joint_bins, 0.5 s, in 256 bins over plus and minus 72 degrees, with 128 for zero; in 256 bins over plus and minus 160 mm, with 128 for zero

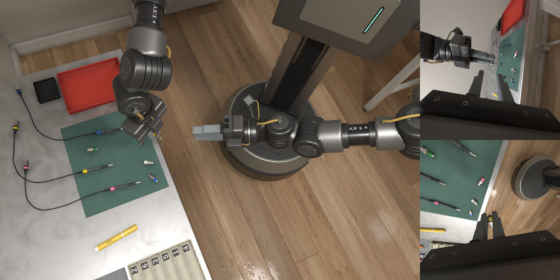R joints 115 32 -132 72 -66 37 53, 608 -354 134, -6 15 -99, -97 22 9, 11. L joints 94 -2 -121 86 14 -16 -170, 572 -239 165, 33 -91 -24, -8 23 -97, 28. Torso joints 716. Camera 931 -140 996, -39 -7 -92, -37 92 9

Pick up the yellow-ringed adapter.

128 128 134 129 124 129 82 0 122 117 129 107 127 136 130 66 130
